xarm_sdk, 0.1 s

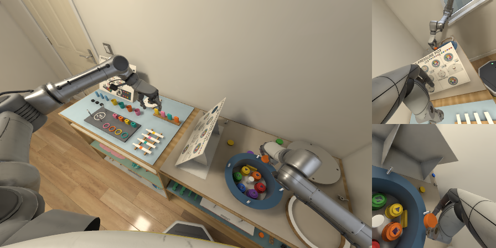R 509 -340 996, 14 -27 -95, 89 46 0, 20, tips 14 25 134, 16 73 135, 7 48 68, -11 46 60. L 619 256 1154, 0 0 -100, -1 100 0, 42, tips 12 -11 134, 16 -90 135, 6 -47 80, -11 -43 71. Base. Camera 133 11 1629, 65 9 -76, 14 -99 0
right.set_servo_cartesian([509.4, -339.6, 996.1, 179.7, 17.7, 117.1])
right.set_gripper_position(160)
right.move_thumb(14.4, 24.7, 133.6)
right.move_index(15.8, 72.7, 135.3)
right.move_middle(6.9, 48.3, 67.9)
right.move_ring(-10.9, 46.3, 60.0)
left.set_servo_cartesian([619.3, 256.3, 1154.3, -180.0, 0.1, -179.4])
left.set_gripper_position(341)
left.move_thumb(12.1, -11.2, 134.0)
left.move_index(15.8, -90.5, 135.4)
left.move_middle(6.2, -47.5, 80.3)
left.move_ring(-11.1, -43.1, 71.2)
base.move(0.0, 0.0, 0.0)

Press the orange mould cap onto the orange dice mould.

right.set_servo_cartesian([473.7, -331.1, 974.7, 179.9, 17.0, 120.9])
right.set_gripper_position(38)
right.move_thumb(16.4, 47.8, 127.6)
right.move_index(19.7, 49.3, 127.8)
right.move_middle(6.8, 47.6, 68.4)
right.move_ring(-10.8, 45.8, 60.2)
left.set_servo_cartesian([619.3, 256.2, 1154.4, -180.0, 0.1, -179.4])
left.move_thumb(12.2, -11.5, 133.9)
left.move_index(15.9, -90.6, 135.4)
left.move_ring(-11.1, -43.1, 71.3)
